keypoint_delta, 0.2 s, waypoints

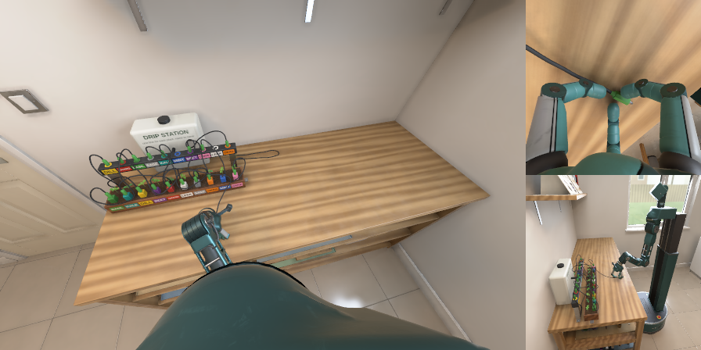R -194 701 264, 0 100 -1, 18 -1 -98, 25, tips 0 -21 137, 18 10 136, -18 10 136. Base. Camera 708, 0 77 64, 100 0 0

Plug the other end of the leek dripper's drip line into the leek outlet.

R501511500498499506498500497t500499500i501500501m500500500 B500500500
